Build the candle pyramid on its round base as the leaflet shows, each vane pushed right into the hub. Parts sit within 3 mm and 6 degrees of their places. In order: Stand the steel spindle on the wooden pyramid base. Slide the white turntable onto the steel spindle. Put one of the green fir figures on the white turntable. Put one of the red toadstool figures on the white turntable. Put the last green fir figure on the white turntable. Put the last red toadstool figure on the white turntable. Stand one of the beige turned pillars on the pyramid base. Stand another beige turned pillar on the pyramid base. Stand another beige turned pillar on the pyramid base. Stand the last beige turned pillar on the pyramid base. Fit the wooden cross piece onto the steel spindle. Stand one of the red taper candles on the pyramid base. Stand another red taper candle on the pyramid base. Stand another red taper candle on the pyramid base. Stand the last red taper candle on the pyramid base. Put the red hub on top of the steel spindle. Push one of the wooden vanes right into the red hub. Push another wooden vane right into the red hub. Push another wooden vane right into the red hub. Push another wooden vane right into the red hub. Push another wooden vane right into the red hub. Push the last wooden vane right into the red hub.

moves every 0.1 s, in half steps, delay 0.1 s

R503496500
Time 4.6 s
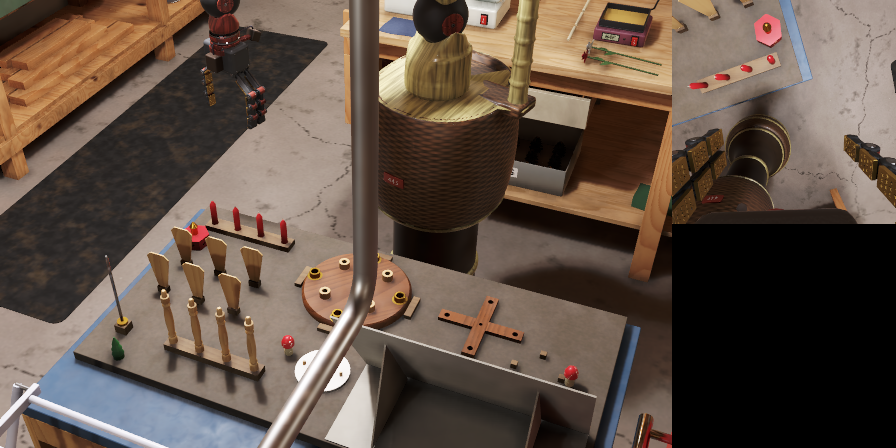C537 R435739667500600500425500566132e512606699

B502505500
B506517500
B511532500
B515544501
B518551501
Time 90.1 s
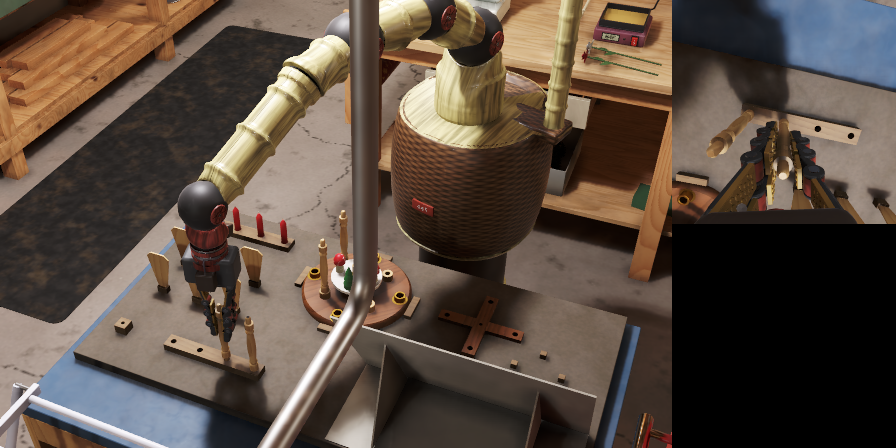C537 R438772535500600500402500517014e503666611

R512410508
R536410518
R561434531
R583470540
R593494545
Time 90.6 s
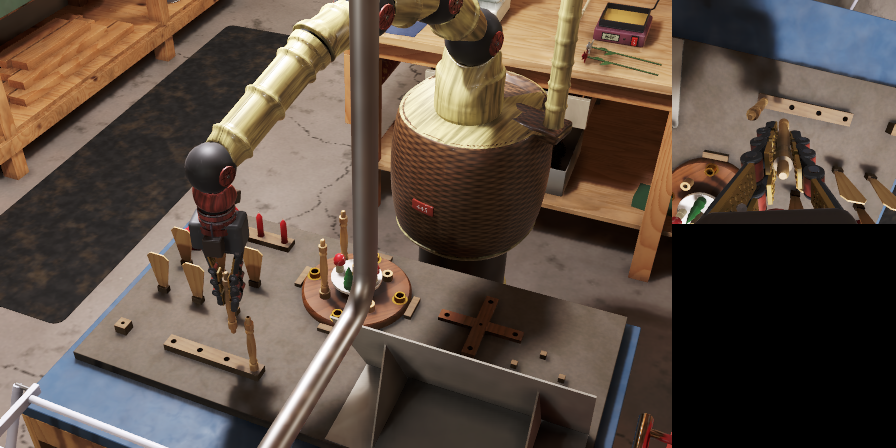C537 R445754538500600499402500518014e509650616

R600510547
R600508547
R599506548
R599506548501500499500
R599506548
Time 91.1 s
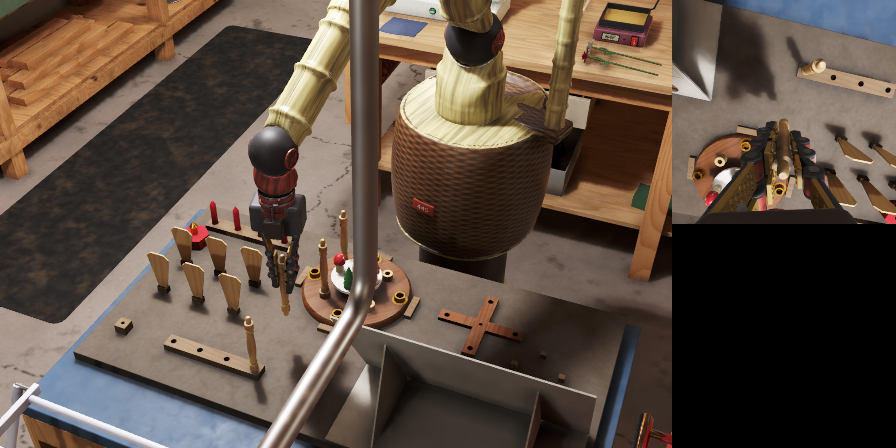C537 R467755548499600499402499517014e523634625

R599506548
R599506548
R599506548
R594514546
R586522543
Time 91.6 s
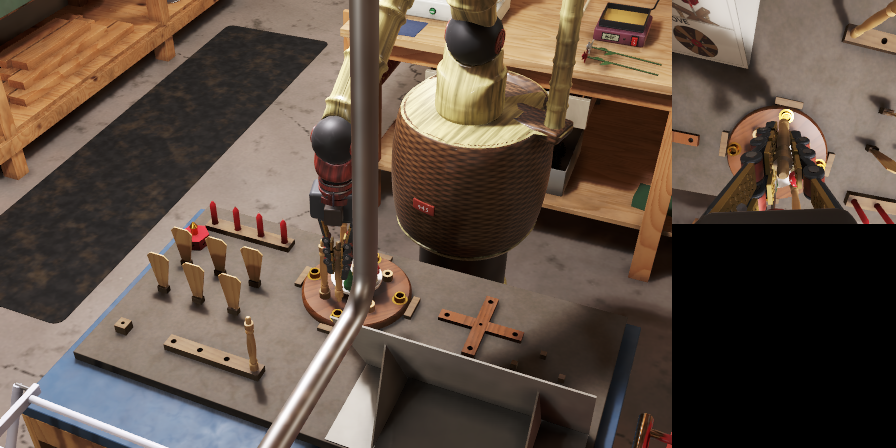C537 R495757561499600500402499517014e537623633

R557528529
R525526512
R503516503
hold
hold
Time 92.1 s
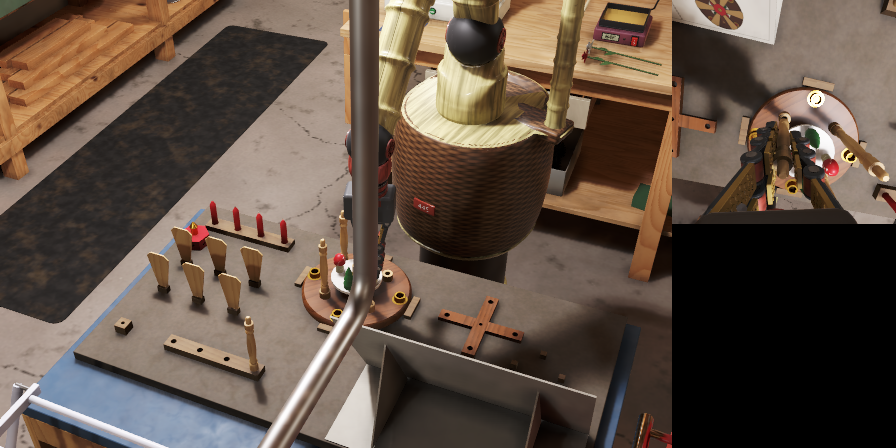C537 R507764566500600500402500517014e542622634

hold
hold
hold
R499502501
R497508503
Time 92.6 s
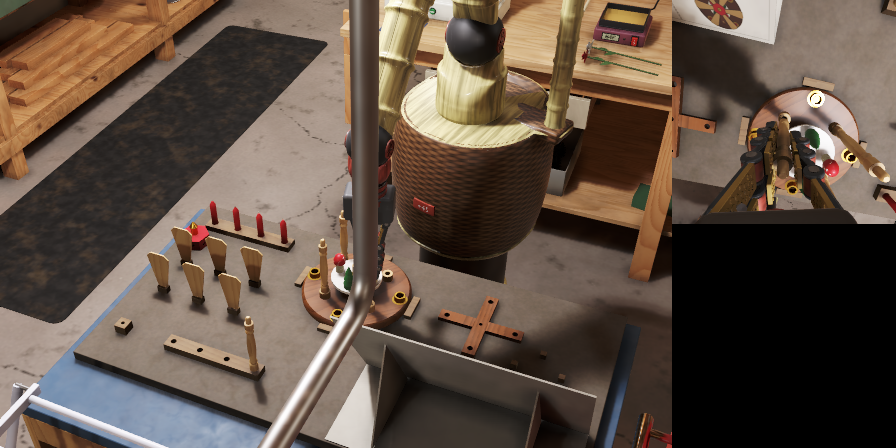C537 R507764566500600500402500517014e542622634

R498514504
R500518503
R500520503
R500518503
R500510503
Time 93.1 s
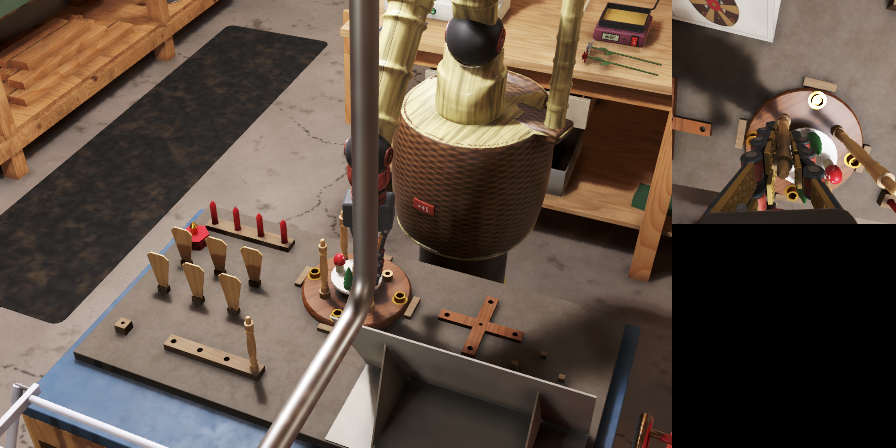C537 R507768566500600500402500517014e541625632

hold
hold
R500500503500500500513
hold
hold
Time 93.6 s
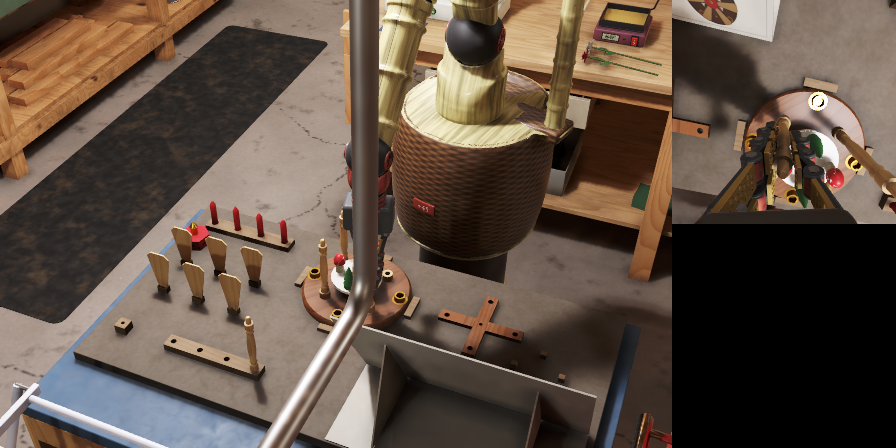C537 R507770566500600500402500517014e540625632

hold
hold
hold
hold
hold
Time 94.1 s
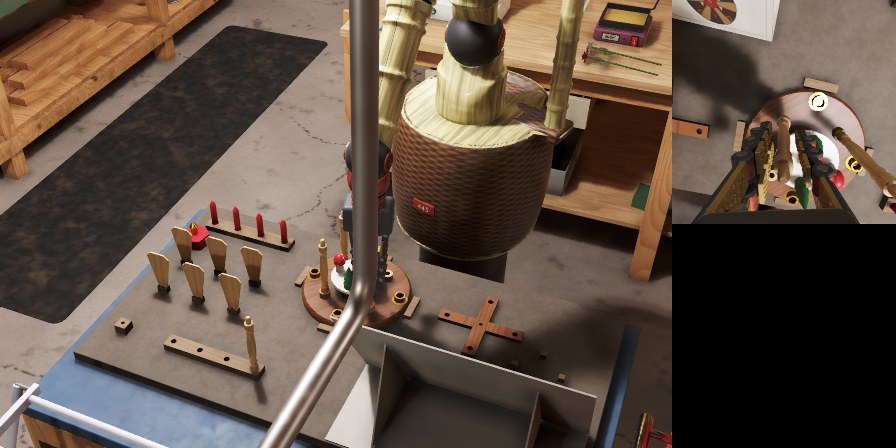C537 R507770566500600500402500517027e540626631

R500476503
R500442503
R500412503
R501404504
R489408497501500499507
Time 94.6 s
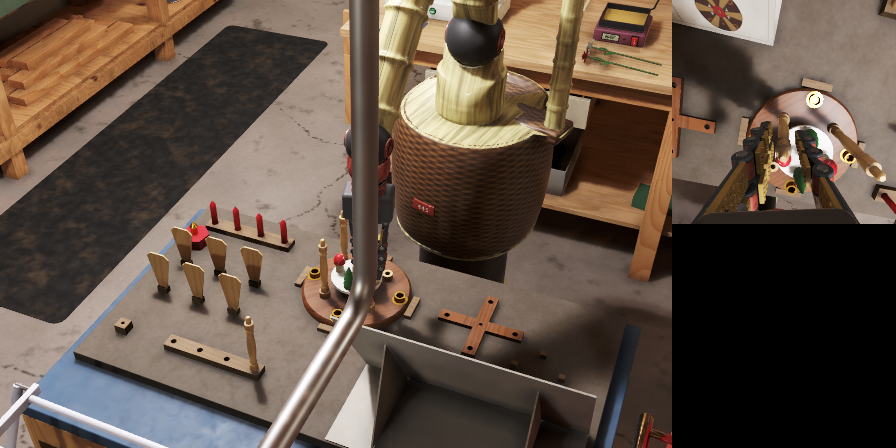C537 R507761566500600500402500517027e543621636

R467414479
R441436462
R422466447
R410488441
R406494439
